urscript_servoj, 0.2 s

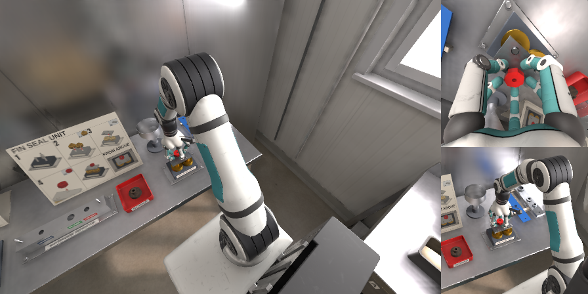R joints 5 32 107 0 41 -77, 571 -43 103, -1 0 -100, 31 95 0, 46, tips 0 -31 147, 30 -10 146, 18 25 146, -18 25 147, -30 -10 147. Torso joints 789. Camera 2 139 831, 49 -40 -77, -63 -78 0
servoj([0.0862, 0.5552, 1.8740, 0.0011, 0.7169, -1.3479])
rq_move(180)
set_thumb([0.000, -0.031, 0.147])
set_index([0.030, -0.010, 0.146])
set_middle([0.018, 0.025, 0.146])
set_ring([-0.018, 0.025, 0.147])
set_little([-0.030, -0.010, 0.147])
set_torso([0.789])

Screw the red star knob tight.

servoj([0.0884, 0.5547, 1.8744, 0.0076, 0.7141, -1.8178])
set_thumb([0.000, -0.032, 0.147])
set_index([0.030, -0.010, 0.147])
set_ring([-0.018, 0.026, 0.147])
